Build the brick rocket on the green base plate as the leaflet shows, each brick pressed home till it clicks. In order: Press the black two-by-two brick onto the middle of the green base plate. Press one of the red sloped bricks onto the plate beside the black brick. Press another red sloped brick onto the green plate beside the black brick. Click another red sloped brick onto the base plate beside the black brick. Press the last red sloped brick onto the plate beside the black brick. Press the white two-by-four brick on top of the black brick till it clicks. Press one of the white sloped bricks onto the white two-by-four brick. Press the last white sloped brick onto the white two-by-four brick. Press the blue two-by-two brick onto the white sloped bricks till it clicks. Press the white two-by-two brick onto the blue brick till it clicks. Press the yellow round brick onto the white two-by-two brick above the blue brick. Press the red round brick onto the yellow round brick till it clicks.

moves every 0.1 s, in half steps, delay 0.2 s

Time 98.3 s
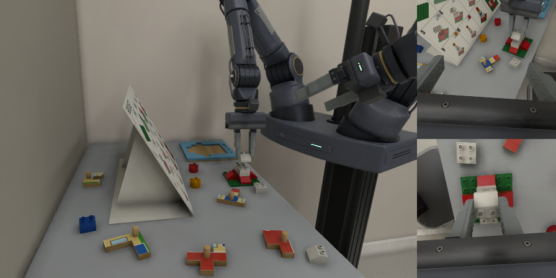C516 R535572450504598483402500479031e524448502 L560519396437553556575524562110e638434403

hold
hold
hold
hold
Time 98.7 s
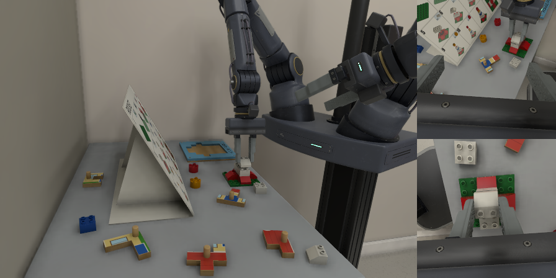C516 R535574451504598483402500479031e524449500 L560519396437553556575524562110e638434403

hold
R499500502
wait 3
R501504503
R501508503
R499506502
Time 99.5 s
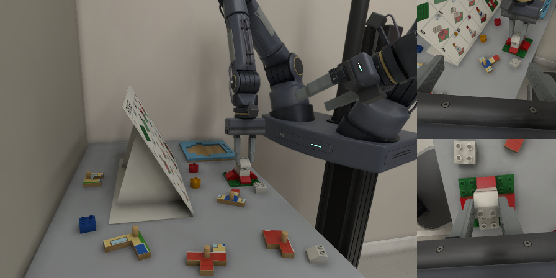C516 R535574451504598483402500479031e524449500 L560519396437553556575524562110e638434403

R499504502
R501504503
R502504501
R502510501
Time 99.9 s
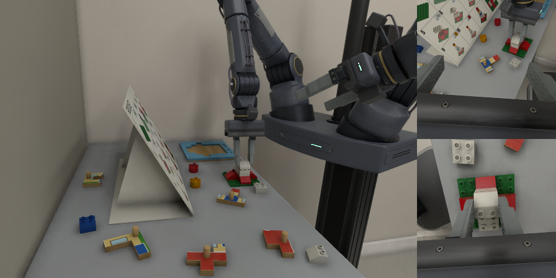C516 R535576451504598483402500479031e523450499 L560519396437553556575524562110e638434403

R502516501
R502522501
R502526501
hold
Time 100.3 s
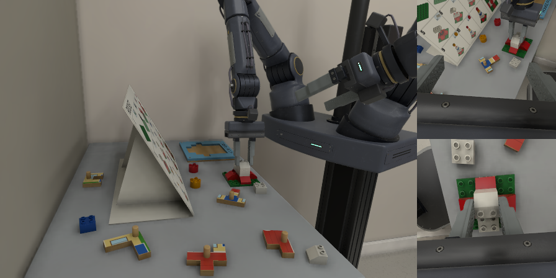C516 R535577450503598483402500479032e524450497 L560519396437553556575524562110e638434403

R501514503
R501502503
R500492504
R500490504
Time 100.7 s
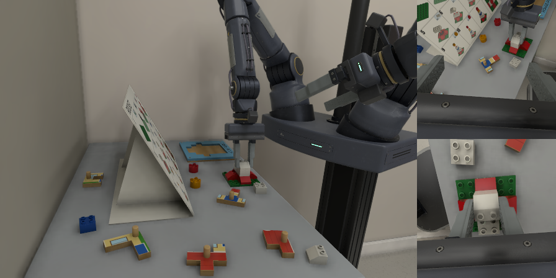C516 R535578450504598483402500479031e523451496 L560519396437553556575524562110e637434403

R503492503
hold
hold
hold
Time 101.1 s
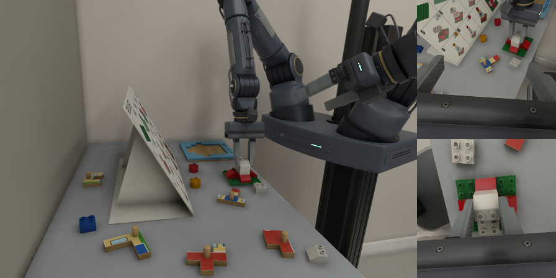C516 R535577451504598483402500479031e523450497 L560519396437553556575524562110e638434403

R499498502500500500525 L501500503500500500460
L501498503500500500460
L501498503500500500460
L501498503500500500460
L501500503500500500467
hold
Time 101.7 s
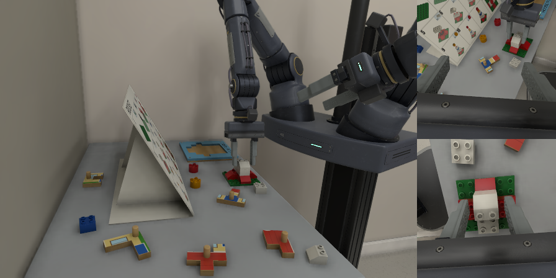C516 R535577451504599483402500479053e523450498 L560519396437553556575524562089e638434403

hold
hold
L502500501
R501490503 L502510496497502501500
R501478503 L501520492495506502500
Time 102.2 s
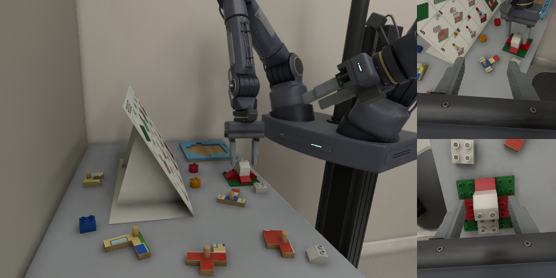C516 R535577451504599483402500479056e523450498 L560519396437553556575523562056e638434403

R500460504 L501530487489512504500
R501444503 L502536486484520506500
R501440503 L504534486480524506500
R502444501 L504532486477526507500
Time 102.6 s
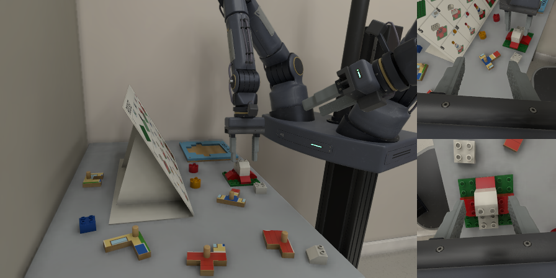C516 R535570451504599483402500479056e524447505 L560525393439555558578528555056e634437398

R502458501 L504528486476528509500
R502474501 L504528486476530509500
R502490501 L503528488477528507500
L503528488475528506500
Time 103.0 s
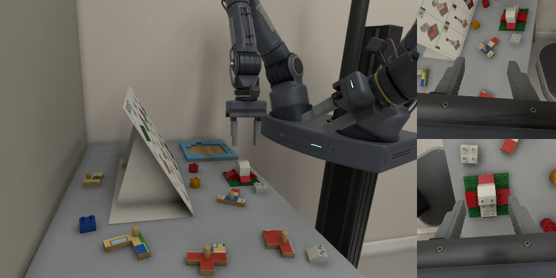C516 R535561451504599483402500479056e526443511 L560531390447560559585540536056e631440394

L504526486474528508500
L504526486476528509500
L504528486476528509500
L502528486477526507500
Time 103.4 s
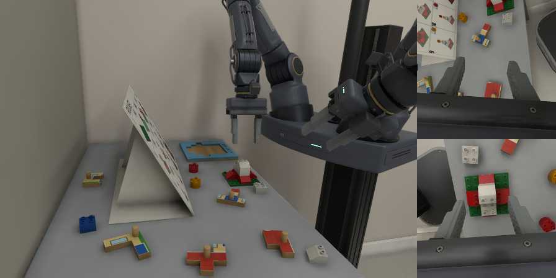C516 R535559451504599483402500479056e526443512 L561537387456568558587549509056e628442391

L502526486477526507500
L505528485476528509500
L505528485476528509500
L502526486477528507500
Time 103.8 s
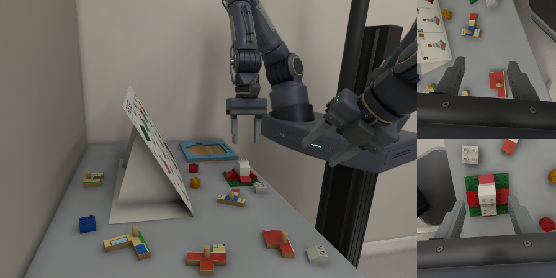C516 R535559451504599483402500479056e526443512 L561544383463576554583553482056e625444389

L502526486477528507500
R499498502 L502526486477526507500
L502528486474528508500
L502528486474528508500
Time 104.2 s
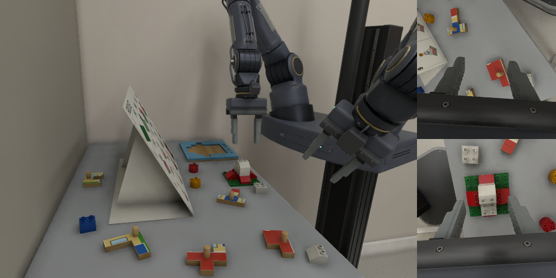C516 R535559451504599483402500479056e526443512 L562550379469582548572553455056e623446387

L502526486477526507500
L502526486477528507500
L500526485476528509500
L500526485476528509500
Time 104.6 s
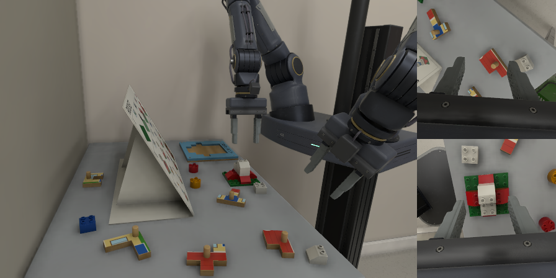C516 R535559451504599483402500479056e526443512 L562557376473589538557546432056e621448386

L502528486477528507500
L499528487477528507500
L499528487476528509500
L501526487476526509500
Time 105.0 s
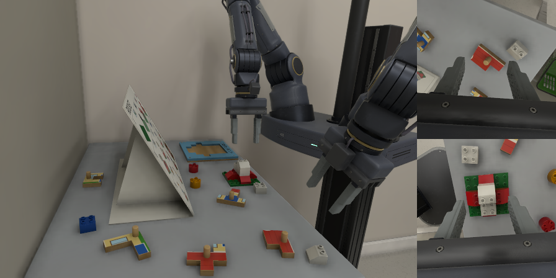C516 R535559451504599483402500479056e526443512 L562563372475593528538536415056e620449384

L501526487477526507500
L499526487477528507500
L499526488476528509500
L499530488476526509500
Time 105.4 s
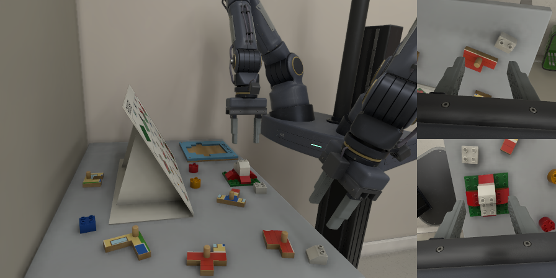C516 R535559451504599483402500479056e526443512 L562570368474595515514519403056e619452382

L498538490479524508500
L496544489482520505500
L496550494489512504500
L496546500495504502500
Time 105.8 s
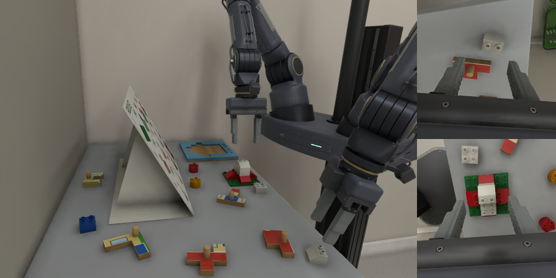C516 R535559451504599483402500479056e526443512 L561576366470595506496505400056e618455380

L497534503
L497520501500500500500
L499508502
hold
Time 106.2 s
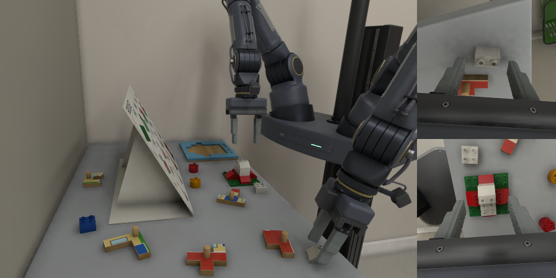C516 R535559451504599483402500479056e526443512 L560587365469595503490500401056e614463375

L501498503
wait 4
L501496503
hold
hold
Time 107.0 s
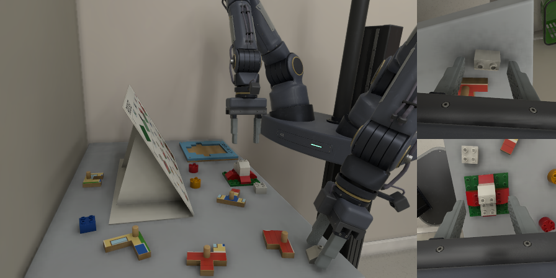C516 R535559451504599483402500479056e526443512 L560588365469595503490500401056e614463375

hold
L501498503500500500460
L501498503500500500460
L501498503500500500460
L501498503500500500460
L502500501500500500465
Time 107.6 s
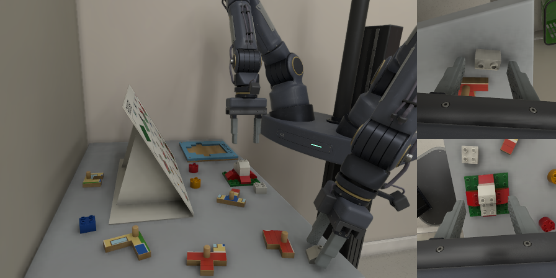C516 R535559451504599483402500479056e526443512 L560587365469595504490500401049e614463375

hold
R500498504 L502494501
R497498512498500499500 L501482503
R491494520492500499500 L499464506
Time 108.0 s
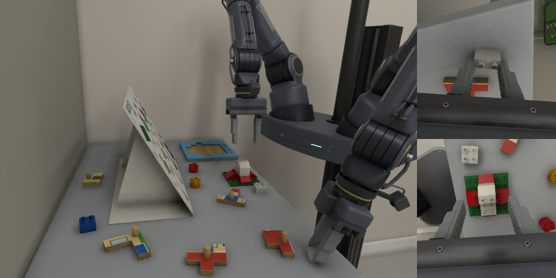C516 R535559451504599483402500479056e526443512 L560587365469595504490500401031e614463375

R485492528484500497500 L496444514
R484492535482500496500 L490432531499500502500
R485492533482500496500 L484432554
R486492527486500498500 L478434567499500502500
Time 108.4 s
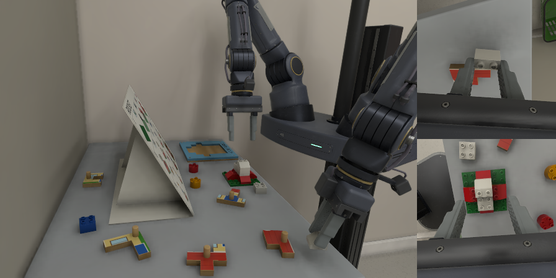C516 R532558455505597475402500479056e526442519 L560578367469595503490500401031e616457379

R489496519492500499500 L476438573501500503500
R494496513 L477444571
R499498506498500499500 L481452562501500503500
L486462546
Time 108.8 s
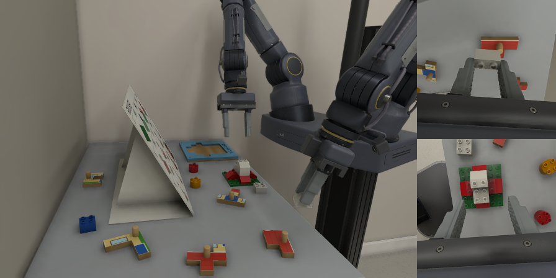C516 R529557460507594467402500479056e525442531 L554563383467594503490500400031e616443393

L494476528
L498486514
hold
hold
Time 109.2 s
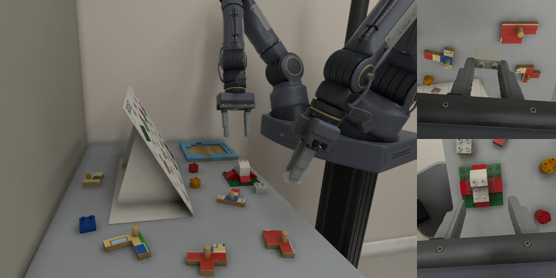C516 R529557460508594467402500479056e525442531 L552557390466594503490500400031e617439399

hold
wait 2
B500502495
B499506487
B498510477
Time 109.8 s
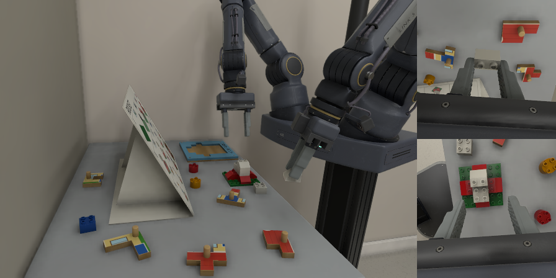C516 R529557461507594467402500479056e525442531 L552557390466594504490500401031e617439399

B498514468
B498518460
B497522452
B497526444
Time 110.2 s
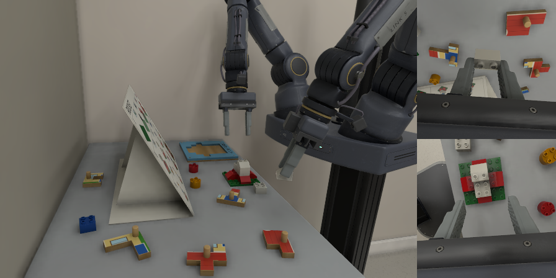C516 R530557464505594466401500487056e531442534 L547557392467594506482500402031e614439396

B497528438
B497530433
B497532427
B497534424
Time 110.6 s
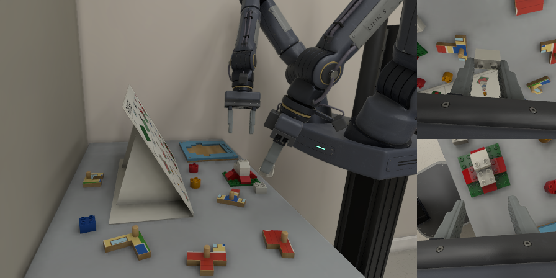C516 R534557471499594466400500504056e545442539 L538557397468594512465500406031e604439389

B496535421
B496536419
B496536421
B497537420
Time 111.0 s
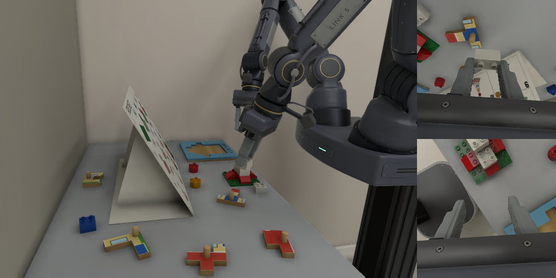C516 R540557479491594467404500528056e567442543 L527557406472594519444500417031e590439383

B497535423
B497533425
B497531431
B497529435
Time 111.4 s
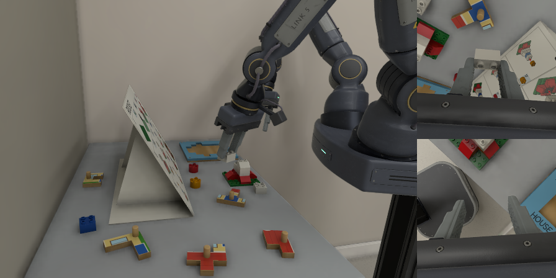C516 R548557485483594470413500550056e590442541 L518557418477594525426500433031e574439381

B497526441
B497523448
B497520457
B498516465
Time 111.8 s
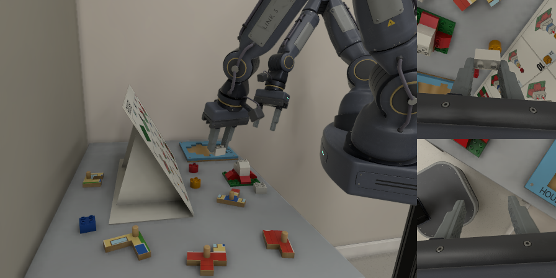C516 R556557489478594474425500566056e608442535 L513557429483594529414500449031e560439382

B498512473
B499508481
B500504491
hold
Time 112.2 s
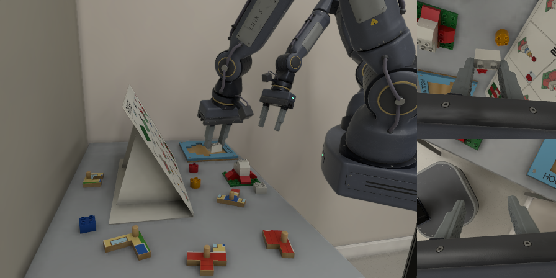C516 R560557490475594476432500573056e618442530 L511557435486594531410500457031e552439383

hold
L503498500
hold
hold
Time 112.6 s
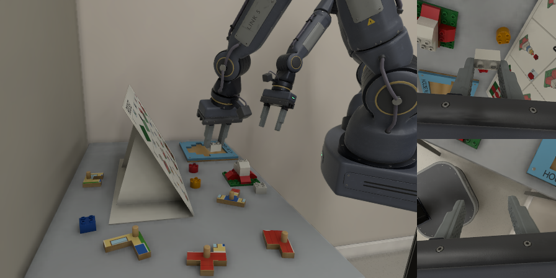C516 R560557490475594477432500574056e619442530 L511557435486594531409500458031e551439384

L510502507
L521508522500502500500
L539512541500508500500
L553514558497514500500
L564518570497518500500
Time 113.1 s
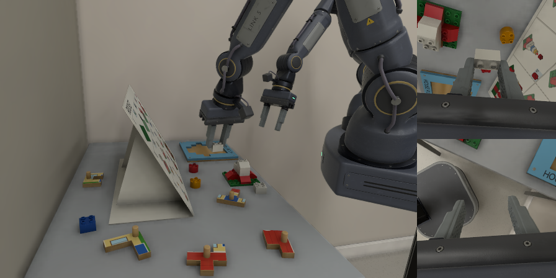C516 R560557490475594477432500574056e619442530 L513558438486594531409500459031e551439386

L570522575497520500500
L563526565499518498500
L553532553499516498500
L530538532500510500500
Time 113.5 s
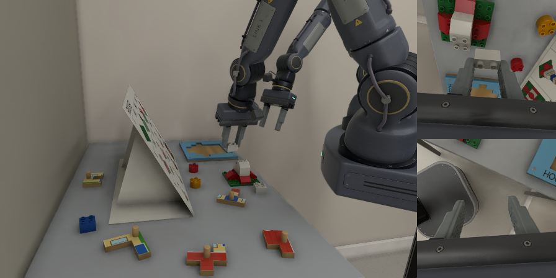C516 R560557490475594477432500574056e619442530 L526562452490595531404500470031e551439399

L512542514
L504534502
L500520497
L500508497
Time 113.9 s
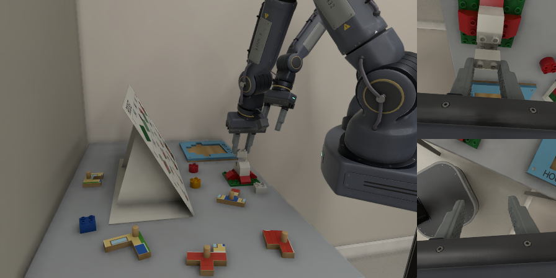C516 R560557491475594477432500574056e619442530 L533571460493595531402500478031e548444412

hold
hold
hold
L502500496500502500500
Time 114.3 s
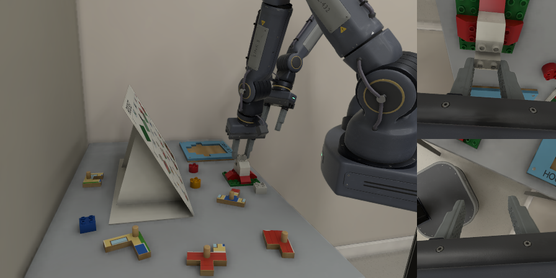C516 R560557490475594477432500574056e619442530 L533574460493595531402500478031e546445414

L503504493499502498500
L503506493
hold
L502502499
L502502499
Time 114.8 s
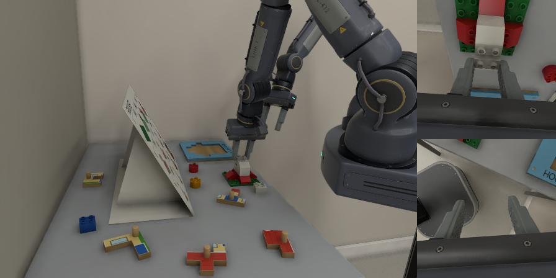C516 R560557490475594477432500574056e619442530 L533575459494595530402501479031e545446413

L502504499
L502504499
L502508499
L502516499
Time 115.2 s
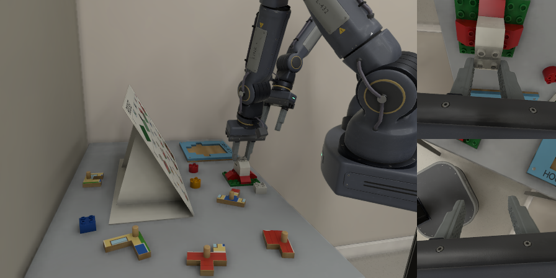C516 R560557490475594477432500574056e619442530 L533575459494595530402501479031e545447414

L500520500
L500522500
L500524500
L502516499
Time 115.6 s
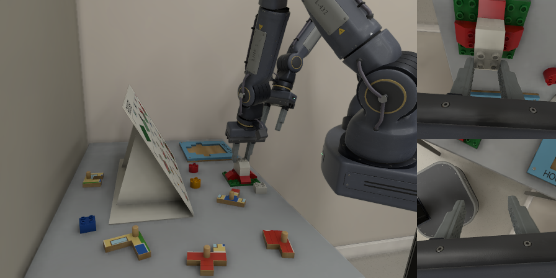C516 R560557490475594477432500574056e619442530 L533576459494595531402501479031e544448414

L502500499
L502490496
L503488498
hold
